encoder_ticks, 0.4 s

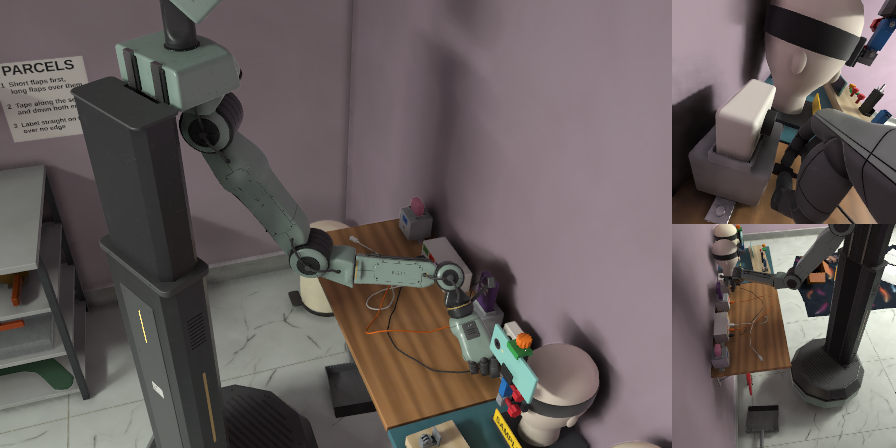R joints 55 26 65 -35 -66 86, 391 -609 19, 22 -21 -95, -61 -79 3, 2, tips 21 40 128, 24 68 131, 8 54 76, -13 51 67. Torso joints 672. Base. Camera -643 -1002 1244, 60 53 -60, 67 -74 2
2669,2347,2783,1647,1293,3030,2,21,40,128,24,68,131,8,54,76,-13,51,67,672,0,0,2048

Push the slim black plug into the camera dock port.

2664,2362,2759,1642,1299,3039,0,26,58,119,28,50,120,8,54,76,-13,51,68,672,0,0,2048
